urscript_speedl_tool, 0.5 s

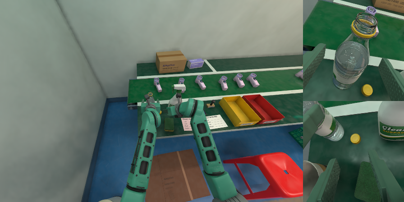R 110 565 389, -33 80 50, 92 15 36, 47. L -7 545 455, -2 47 88, 100 0 2, 90. Base. Head -26 50. Camera 697, 0 77 64, 100 0 0

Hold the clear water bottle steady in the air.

speedl(in_tool([0.000, 0.000, 0.000, 0.00, 0.00, 0.00]), a=5) # right
rq_move(139) # right
speedl(in_tool([-0.018, -0.001, 0.068, 0.00, 0.00, 0.00]), a=5) # left
rq_move(34) # left
set_base([0.000, 0.000, 0.000])
set_head([0.00, 0.00])
